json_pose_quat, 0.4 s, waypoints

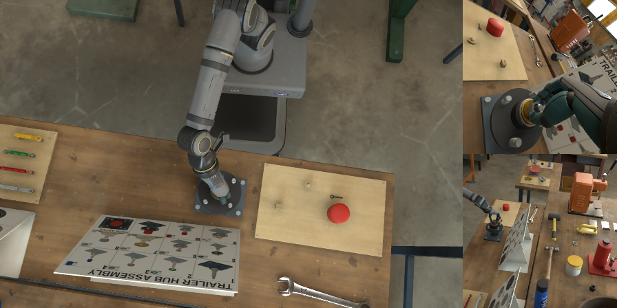R 537 -58 122, -1 -1 -100, 85 52 -1, 19, tips 12 22 104, 18 54 105, 4 54 106. Base. Camera 685 -27 1172, -23 -1 -97, -8 100 1
{"arm": {"position": [0.537, -0.058, 0.122], "rotation": [0.003, -0.489, -0.872, 0.006], "gripper": 0.019, "thumb": [0.012, 0.022, 0.104], "index": [0.018, 0.054, 0.105], "middle": [0.004, 0.054, 0.106]}, "base": [0.000, 0.000, 0.000]}

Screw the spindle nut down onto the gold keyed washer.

{"arm": {"position": [0.538, -0.059, 0.123], "rotation": [0.001, -0.814, -0.580, 0.002], "gripper": 0.002, "thumb": [0.014, 0.039, 0.099], "index": [0.017, 0.041, 0.100], "middle": [0.003, 0.044, 0.102]}}
